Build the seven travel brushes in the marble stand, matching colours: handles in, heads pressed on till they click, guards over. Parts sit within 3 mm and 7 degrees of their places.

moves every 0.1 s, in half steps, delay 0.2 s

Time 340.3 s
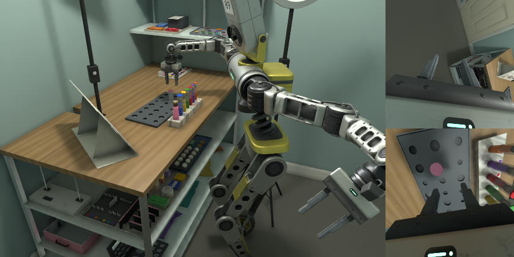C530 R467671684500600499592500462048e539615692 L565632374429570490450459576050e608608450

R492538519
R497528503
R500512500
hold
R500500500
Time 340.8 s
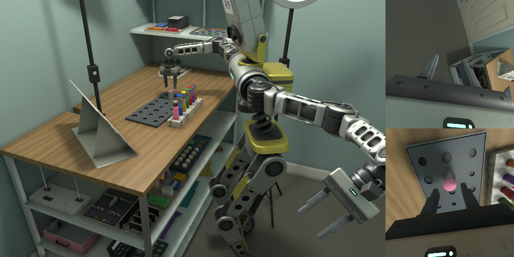C530 R466679691500600500592500462048e537616691 L565632374429570490450459576050e608608450

hold
R500506500
R500516500
R498530500
R498542500
R500544500
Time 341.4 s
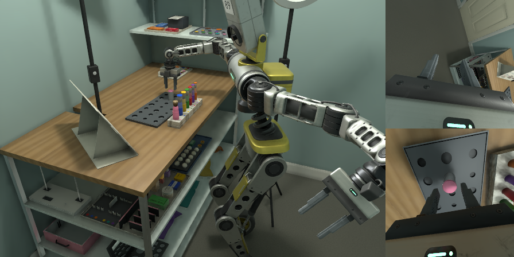C530 R466683691500600500592500462048e537617691 L565632374429570490450459576050e608608450

R500536498
R500522498e496496501
hold
hold
hold
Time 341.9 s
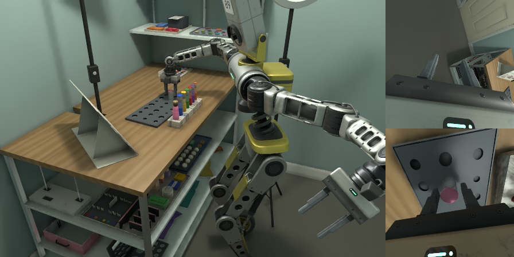C530 R465690691500600500592500462048e535617691 L565632374429570490450459576050e608607450

R500500500500500500460
R500500500500500500460
R500500500500500500460
hold
R500492500
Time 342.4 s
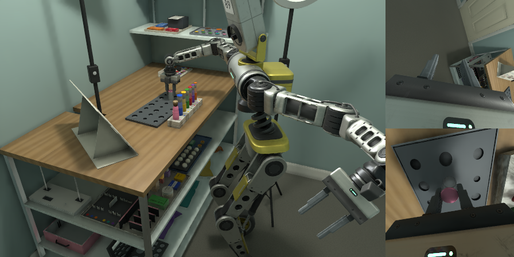C530 R466691690500600500592500462033e535617691 L565632374429570490450459576050e608607450

R500478500
R501458494
R502440482
R504436462
R510442437
R512450419
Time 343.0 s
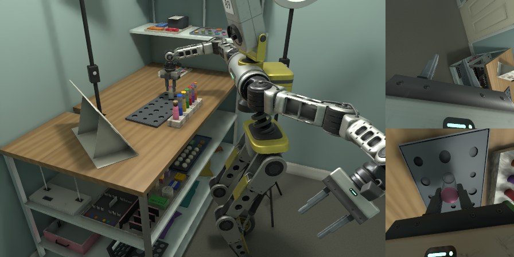C530 R466680688500600500592500462033e538615692 L565632374429570490450459576050e608607450

R513454413
R512456410
R512456410
R514456411
R514456411
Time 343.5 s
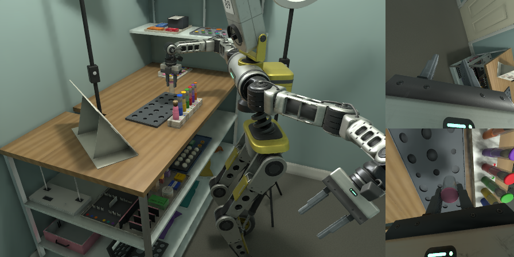C530 R469666665500600500592500462033e536614691 L565632374429570490450459576050e608607450

R514456411
R514456411e454492486 Le500498500
R514456411e445490480
R513456413e443490473
R511458414e441486470
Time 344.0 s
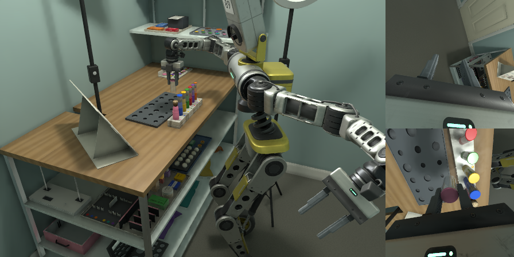C530 R474654640500600500592500462033e524613687 L565632374429570490450459576050e608607450

R510464416e438484466
R512482429e449494470
R507510448
R505530468
R501534486
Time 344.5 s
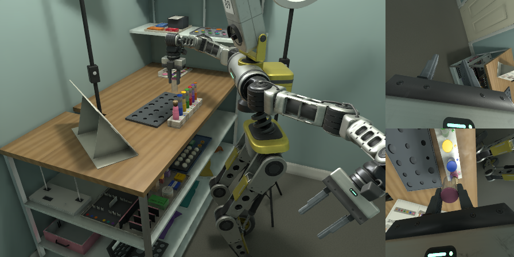C530 R477646619500600501592500462033e510611679 L565632374429570490450459576050e608607450

R501526496
hold
hold
hold
R498514500
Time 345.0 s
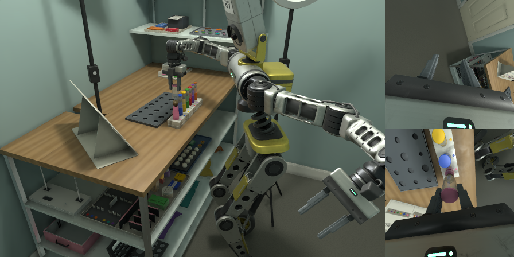C530 R477652616500600500592500462033e509613679 L565632374429570490450459576050e608607450

R498530498
R500542498
R500546500
R500550500
R500548500
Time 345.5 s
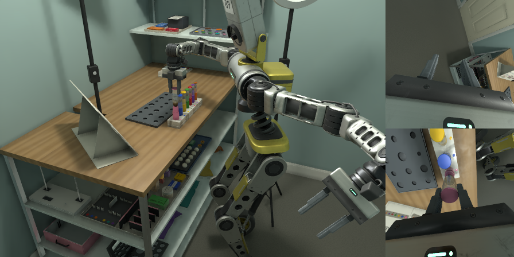C530 R477659616500600500592500462033e510616679 L565632374429570490450459576050e608607450

R500542500
R500534500
R500518500
hold
hold
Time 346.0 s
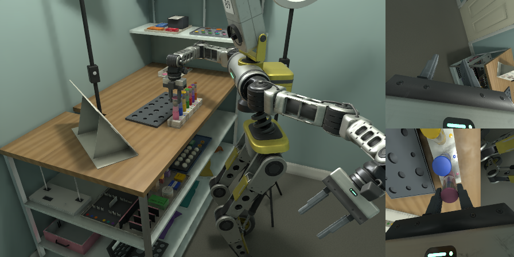C530 R477670616500600500592500462033e511620679 L565632374429570490450459576050e608607450

R500500500500500500512
hold
hold
hold
R500492500
R500476500
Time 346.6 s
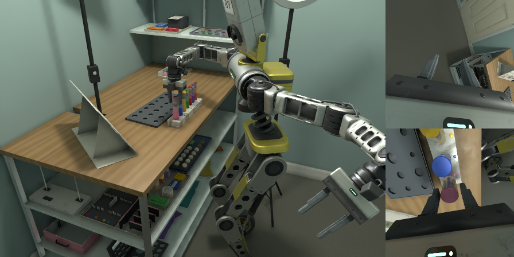C530 R477670616500600500592500462045e511620679 L565632374429570490450459576050e608607450

R494460501
R480450500
R455458498500502500540
R429480498500504500540e468488477
R408498498500504500540 Le498508498
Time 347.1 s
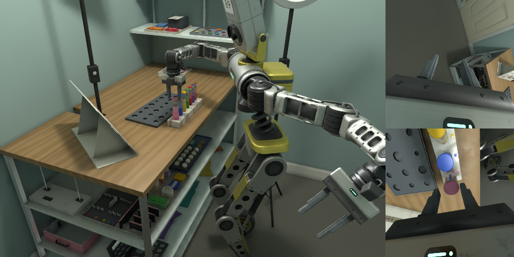C530 R474661616500600500592500461045e508617677 L565632374429570490450459576050e608607450

R398506498500504500525
R396508497500504500500
R394508497500504502500
R396516497502506502500e453494442
R400526498502506502500
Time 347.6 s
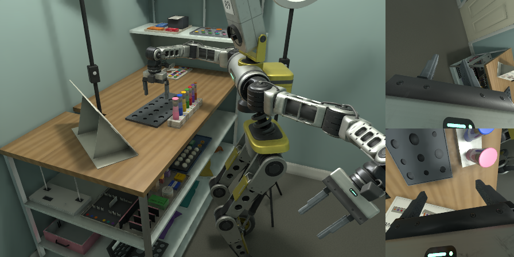C530 R448661615501600499591499458110e495617665 L565632374429570490450459576050e608608450

R418546498
R447574498
R471590500
R489596502
R498584502
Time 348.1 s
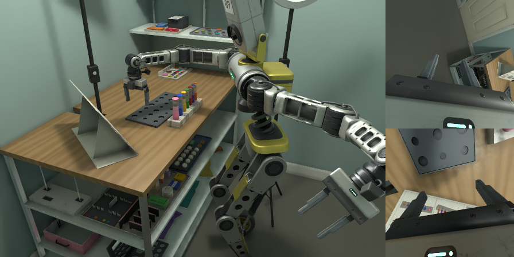C530 R427674614501600500589499455110e487621653 L565632374429570490450459576050e608608450

R500560500
R500534500
hold
hold
hold
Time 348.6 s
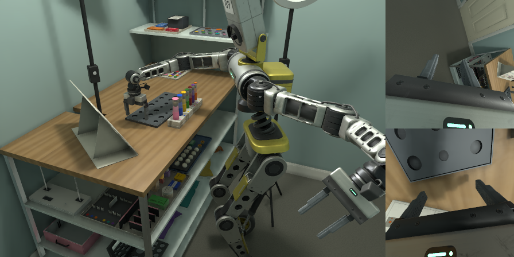C530 R426690614500600500589500455110e488628651 L565632374429570490450459576050e608608450

hold
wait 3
R500514500
R502530500
R504544501
R503548503
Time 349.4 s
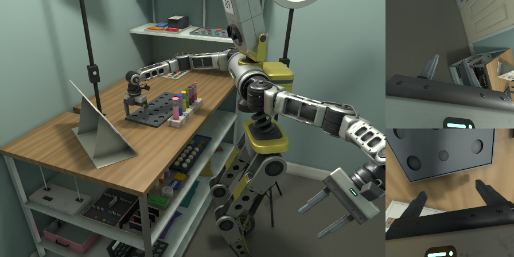C530 R426692614500600500589500455110e488629651 L565632374429570490450459576050e608608450

R504538509
R509520516
R516508528
R522502538
R529502554
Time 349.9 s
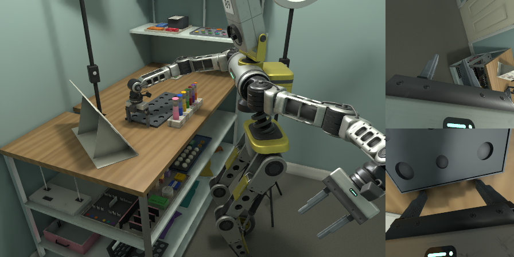C530 R428701617500600500589500455110e490632653 L565632374429570490450459576050e608608450

R534500561
R535500563
R535500563500498500500
R535500563
R535500563
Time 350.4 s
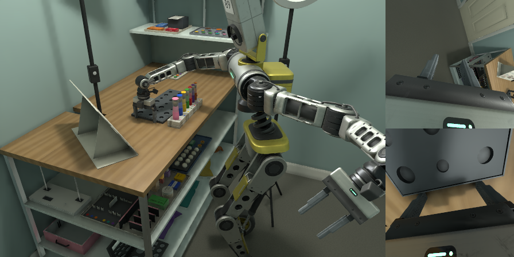C530 R436701632499600500589501455110e500631668 L565632374429570490450459576050e608608450

R533500563500498498500
R533500563
R533500563
R533500565
R533500563
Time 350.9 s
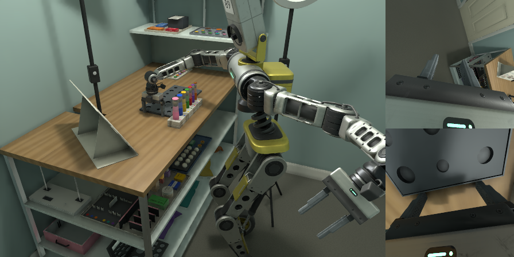C530 R446701649500600500590500457110e511628678 L565632374429570490450459576050e608608450

R532500560500498500500
R526502549
R519502535
R508500518
R503500507
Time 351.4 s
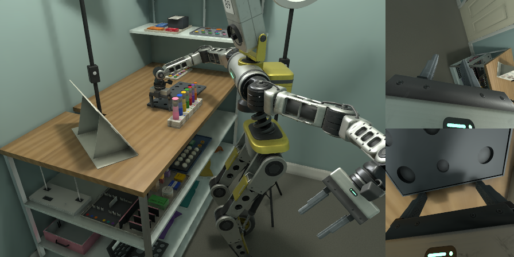C530 R454701665499600500591501458110e521625685 L565632374429570490450459576050e608608450

hold
hold
R508500512
R514500528
R524500548
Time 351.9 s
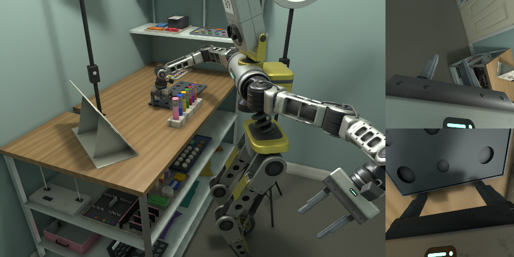C530 R455701667500600500591500458110e522625685 L565632374429570490450459576050e608608450

R529500564
R533500573
R535500573
R535500573
R535500571
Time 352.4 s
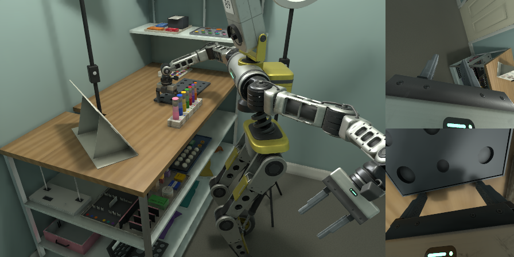C530 R463701684500600500591500458110e531622689 L565632374429570490450459576050e608608450

R533500571
R533500573
R535500573
R535500573
R535500571
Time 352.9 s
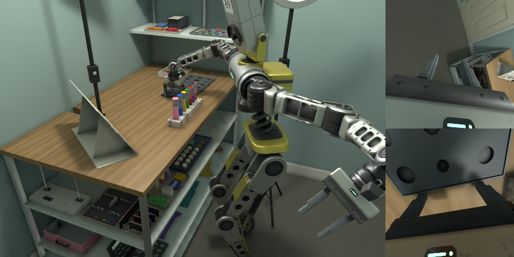C530 R472701704500600500591500458110e538619691 L565632374429570490450459576050e608608450

R535500571
R535500573
R533500573
R534500569
R531500564
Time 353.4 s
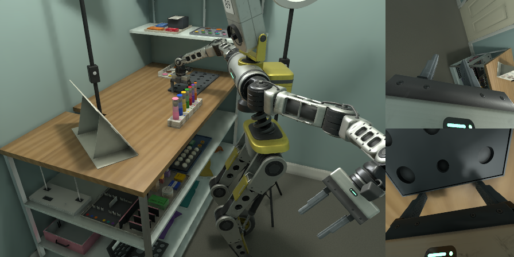C530 R481701724499600500591500458110e540618692 L565632374429570490450459576050e608608450

R525500555
R521500542500500498500
R515500532
R511500525
R507500516
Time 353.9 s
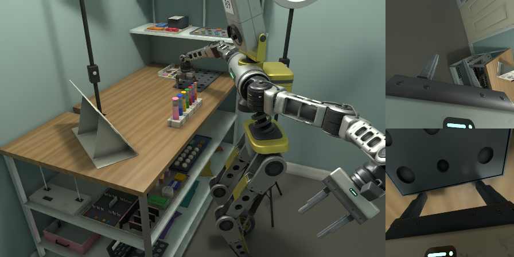C530 R488701738500600500591500458110e536621691 L565632374429570490450459576050e608608450

hold
hold
hold
R494496488
R490486479
R493464484
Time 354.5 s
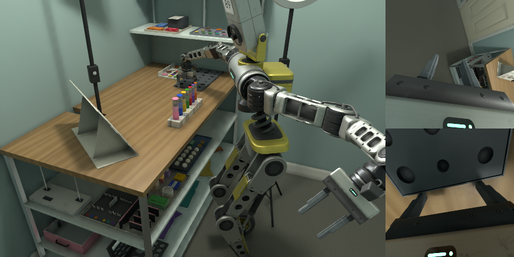C530 R489701740500600500591500458110e536621691 L565632374429570490450459576050e608608450

R497440493
R498416498
R498400498
R500392498
R500394492
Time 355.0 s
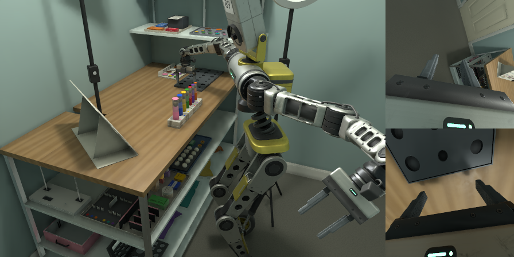C530 R487686737500600500591500458110e543615692 L565632374429570490450459576050e608608450

R496404470
R494420445
R493446421e536492502
R489470401e534498504
R488484391
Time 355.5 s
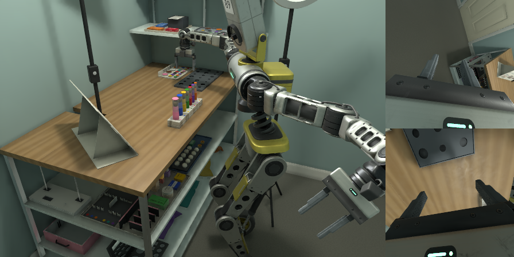C530 R486660728500600500591500458110e551610693 L565632374429570490450459576050e608608450

R488490389
R490492389
R488492389
R488494389
R488494389
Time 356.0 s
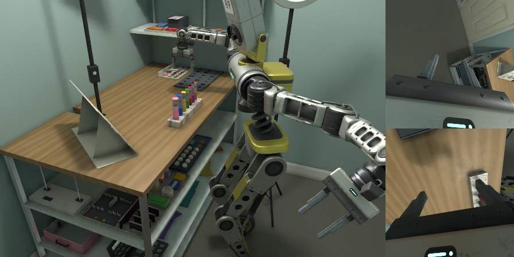C530 R484655699500600501591501458110e555610693 L565632374429570490450459576050e608608450

R488492389
R488492391
R488492391
R488490391
R489490391
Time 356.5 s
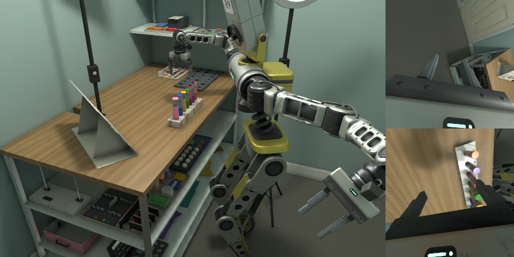C530 R481653669500600501591500458110e546612693 L565632374429570490450459576050e608608450

R489492391
R487492393e419508478 Le500500502
R487490393
R489490391
R489492391
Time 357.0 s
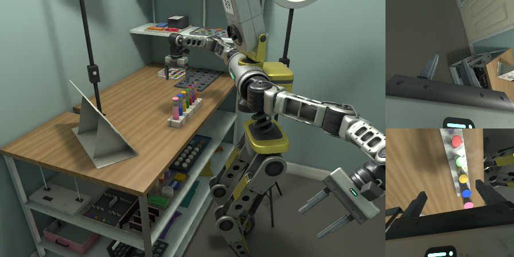C530 R478650639500600500591500458110e524615687 L565632374429570490450459576050e608608450

R489490393e412492445
R489490393e417476439 Le500498500
R488490391e425466434
R488492391e427470422
R489490393e437468422
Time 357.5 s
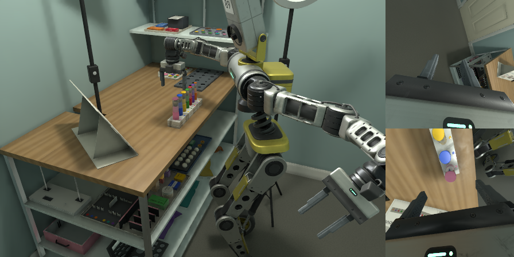C530 R475648609500600500591500458110e500611670 L565632374429570490450459576050e608608450

R489490393e445464416
R489490393e451470409
R489492391
R488490391
R489490393
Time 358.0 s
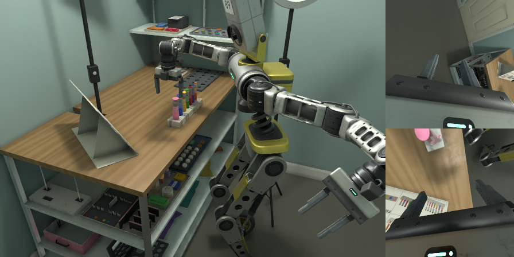C530 R472645579501600501591500458110e484603645 L565632374429570490450459576050e608608450

R489490393
R487490393
R487490393
R489490393
R488490397
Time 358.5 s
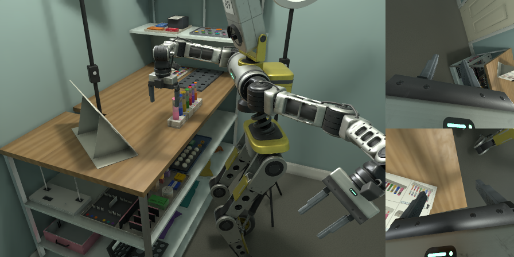C530 R469642549501600501591499458110e480600615 L565632374429570490450459576050e608608450

R488492405
R491494428
R494496456
R494498480
hold
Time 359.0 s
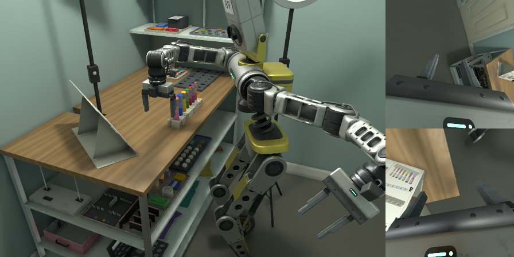C530 R467640524501600501591499458110e485598592 L565632374429570490450459576050e608608450

hold
hold
R500498500
R500488500e500488502 L500490500e500488500
R500474500e500472502 L500474500e500472500
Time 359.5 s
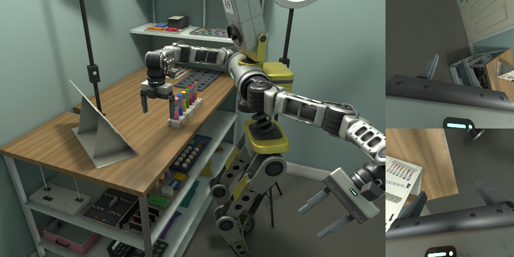C530 R467640523500600500591500458110e486598591 L565632374429570490450459576050e608608450

R500462500e500460502 L500462500e500462500
R500462500e500460500 L500462500e500462500
R500472500e500470500 L500470500e500470500
R500488500
hold
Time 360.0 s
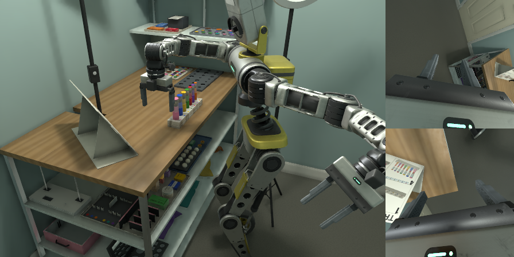C530 R467631523500600500591500458110e486589591 L565624374429570490450459576050e608599450

hold
hold
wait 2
B500500496
B500500490
B500500484
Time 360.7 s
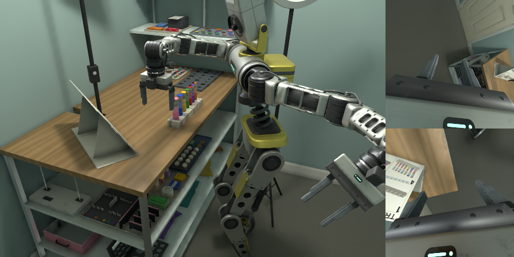C530 R467631523500600500591500458110e486589592 L565623374429570490450459576050e608599450

B500500477
L498500500 B500500470
B500500464
R498500502 L498500502 B500500458
B500500452
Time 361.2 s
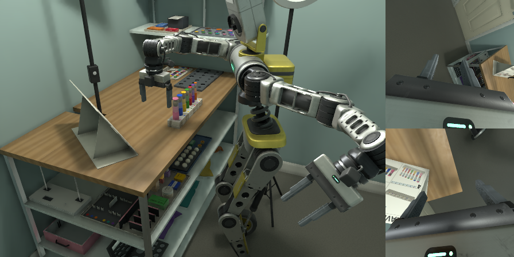C530 R464631532500600500587500450110e489589600 L549623375428570497456459580050e596599447

R500500502 B500500446
L498498500 B500500441
R500500500500502500500 B500500437
R500500500 B500500433
B500500429
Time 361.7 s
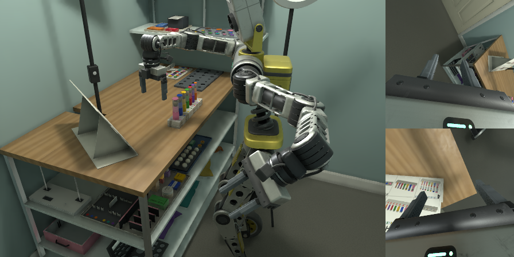C530 R459631554500600500575500434110e498589616 L511623383429570511474459587050e571599444

L500500502 B500500425
B500500423
B500500421
L500500500 B500500419
B500500417
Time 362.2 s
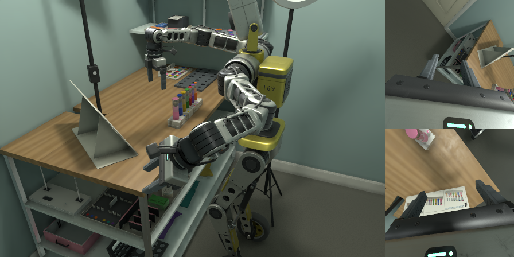C530 R461631586500600500552500415110e516589635 L462623407435570531499459591050e536599448

R502500502 B500500417
B500500417
R500500500 B500500418
B500500419
B500500421
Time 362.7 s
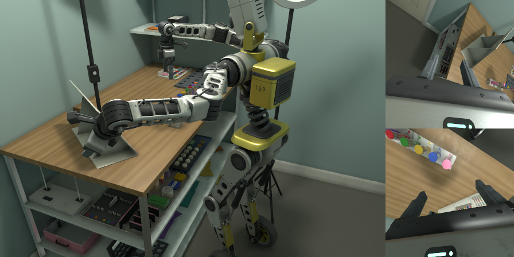C530 R473631619500600500523500403110e541589648 L418623449448570549528459587050e501599465

B500500423
B500500426
B500500429
B500500432
B500500437
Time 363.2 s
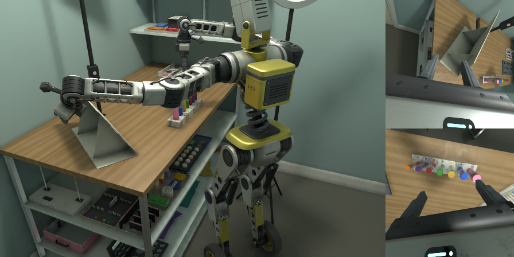C530 R494631645500600500493500400110e567589653 L391623499465570562552459575050e476599489

L500500498 B500500442
B500500447
B500500452
R498500498 B500500458
L500500498 B500500464
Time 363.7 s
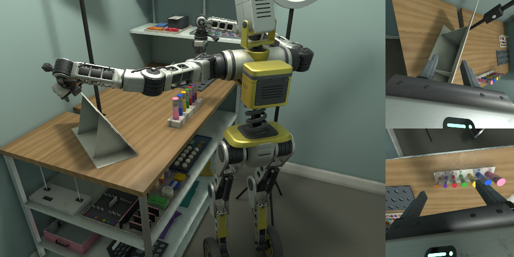C530 R514631660500600500471500404110e586589651 L381623541480570569568459561050e461599511

B500500471
B500500477
L498500498 B500500484
R498500500502498500500 L499500496 B500500490
hold
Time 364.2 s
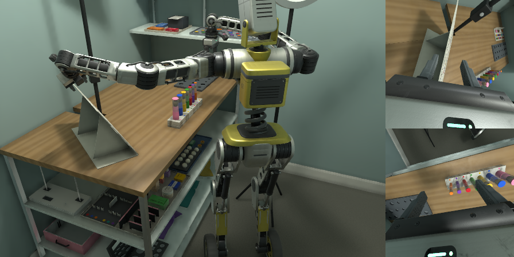C530 R525631666500600500460500408110e595589649 L380623563488570571575459553050e457599523

R500500500500500500500
hold
hold
L491512502500502500500
L483526504500504500500
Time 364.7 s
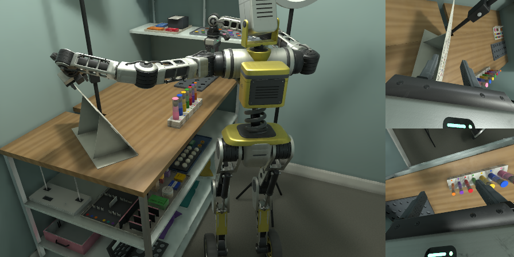C530 R526631666500600500459500409110e596589649 L379623565489570571575459552050e456599524

L483542511500504500500
L491552514500504500500
L505552513
L517548514
L520542511
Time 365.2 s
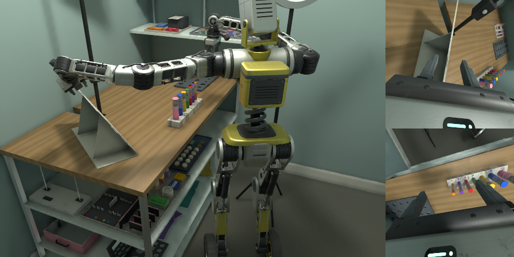C530 R526631666500600500459500409110e596589649 L376633567491569571577459549050e453605527

L516532510
L509518506
hold
hold
L500498500498500500460
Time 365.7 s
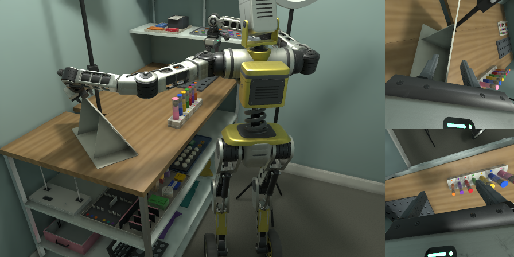C530 R526631666500600500459500409110e596589649 L380642570491570571577459549050e457609523

L500500500498500500460
L500500500500500500461
hold
hold
hold
